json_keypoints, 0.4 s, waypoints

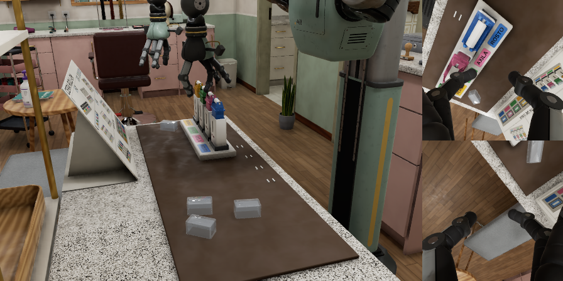R 564 -298 980, 1 0 -100, 59 81 1, 45, tips 0 -32 145, 23 99 132, 0 30 147, -23 103 129. L 513 73 962, 0 1 -100, 87 49 0, 45, tips 0 32 145, 23 -102 129, 0 -30 146, -23 -103 129. Base. Camera 757 1137 1231, -24 -90 -37, -96 26 -3
{"right": {"points": [563.4, -298.7, 1100.3, 545.1, -324.3, 980.1, 582.9, -271.9, 980.6], "thumb": [0.0, -32.2, 144.6], "index": [23.0, 99.0, 132.3], "middle": [0.0, 30.0, 146.8], "ring": [-23.0, 102.7, 128.9]}, "left": {"points": [512.4, 72.3, 1081.9, 540.9, 89.1, 962.0, 484.4, 57.3, 961.7], "thumb": [0.0, 32.0, 144.9], "index": [23.0, -102.4, 129.0], "middle": [0.0, -30.5, 146.4], "ring": [-23.0, -102.5, 129.0]}, "base": [0.0, 0.0, 0.000]}

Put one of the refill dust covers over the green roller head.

{"right": {"points": [563.4, -297.9, 1100.5, 544.9, -323.9, 980.3, 583.1, -270.9, 980.7], "thumb": [0.0, -32.7, 144.7], "index": [23.0, 103.6, 127.9], "middle": [0.0, 30.4, 146.9], "ring": [-23.0, 103.1, 128.5]}, "left": {"points": [554.8, 228.5, 1063.9, 574.4, 254.1, 943.9, 533.7, 203.8, 943.9], "thumb": [0.0, 31.8, 144.8], "index": [23.0, -101.9, 129.2], "middle": [0.0, -30.0, 146.3], "ring": [-23.0, -102.6, 128.9]}, "base": [0.0, -0.1, 0.000]}
